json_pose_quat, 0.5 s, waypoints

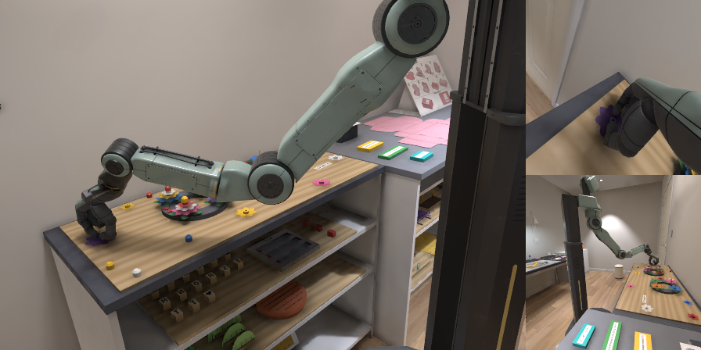R 807 -74 15, 0 0 -100, 87 -49 0, 7, tips 22 37 129, 24 75 131, 7 52 89, -13 49 80. Base. Camera 324 800 514, 6 -93 -37, -100 -4 -6
{"arm": {"position": [0.807, -0.074, 0.015], "rotation": [0.001, 0.863, 0.505, 0.000], "gripper": 0.007, "thumb": [0.022, 0.037, 0.129], "index": [0.024, 0.075, 0.131], "middle": [0.007, 0.052, 0.089], "ring": [-0.013, 0.049, 0.080]}, "base": [0.000, 0.000, 0.000]}

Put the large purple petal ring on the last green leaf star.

{"arm": {"position": [0.807, -0.074, 0.012], "rotation": [0.000, 0.863, 0.506, -0.002], "gripper": 0.004, "thumb": [0.022, 0.040, 0.129], "index": [0.024, 0.071, 0.131], "ring": [-0.013, 0.049, 0.079]}, "base": [0.000, 0.000, 0.001]}
